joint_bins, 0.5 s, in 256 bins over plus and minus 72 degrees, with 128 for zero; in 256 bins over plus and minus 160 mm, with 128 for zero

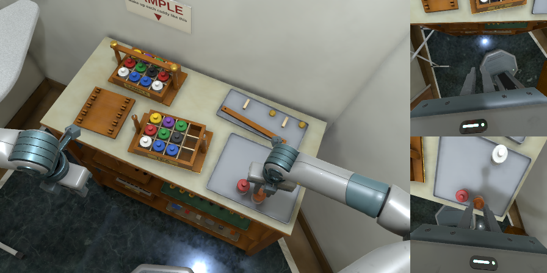R joints 113 61 -123 126 -88 73 -108, 474 -331 92, 0 0 -100, -17 -98 0, 30. L joints 111 45 -87 137 -67 91 -100, 392 179 248, 0 0 -100, -23 -97 0, 17. Torso joints 657. Base. Camera 175 -137 1087, 43 0 -90, 7 -100 3

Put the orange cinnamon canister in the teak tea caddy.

125 128 127 128 125 126 129 59 128 128 128 128 128 128 128 34 128 128 128 128
